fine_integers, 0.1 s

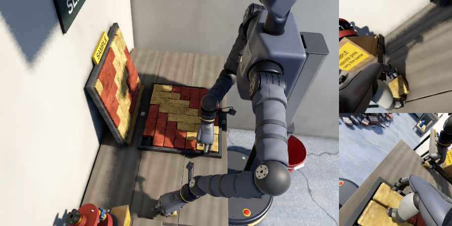R 225 165 31, 0 -16 -99, 0 99 -16, 44, tips 15 18 124, 24 76 125, 6 76 125, -10 42 56, -22 42 51. L 362 480 12, -2 -1 -100, -98 -21 3, 57, tips 15 -11 124, 24 -83 125, 7 -83 125, -10 -41 66, -21 -39 59. Base. Camera 327 996 1176, 6 -66 -75, -99 -12 2
22457,16498,3093,19,-31296,2454,4352,1499,1793,12445,2382,7647,12526,594,7645,12536,-998,4201,5629,-2186,4178,5112,36224,47959,1220,24258,-19651,-249,5658,1490,-1098,12449,2357,-8257,12522,655,-8255,12539,-1001,-4052,6632,-2101,-3898,5944,0,0,0

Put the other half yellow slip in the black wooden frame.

22466,16514,3234,28,-31296,2499,3006,1498,2291,12346,2331,7399,12477,598,7397,12487,-1004,4259,5575,-2151,4179,5098,36235,47970,1231,24260,-19651,-250,3454,1489,-2293,12448,2357,-7031,12522,655,-7029,12540,-1004,-4054,6578,-2073,-3888,5948,0,0,1
